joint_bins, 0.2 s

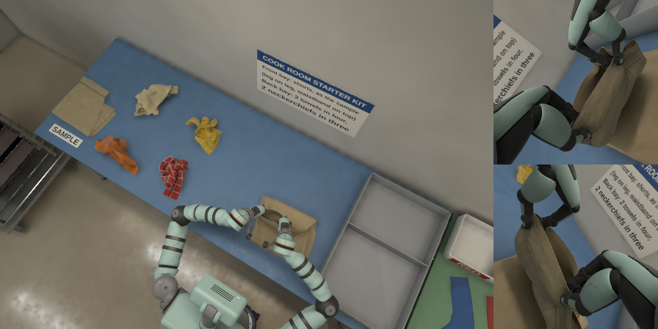R joints 108 55 -53 102 100 -100 78, 616 -64 150, 8 1 -100, 92 38 8, 0, tips 14 25 104, 18 38 104, 4 38 105. L joints 102 46 -42 101 98 -112 80, 612 46 151, 9 -1 -100, -91 40 -8, 0, tips 13 -25 104, 17 -37 104, 4 -33 103. Torso joints 88. Base. Camera 313 -101 1707, 29 19 -94, 50 -86 -2

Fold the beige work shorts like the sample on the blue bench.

126 134 126 147 123 127 142 0 128 128 128 128 128 128 128 128 128 125 133 125 145 128 127 140 0 128 128 128 128 128 128 128 128 128 128 128 128 128
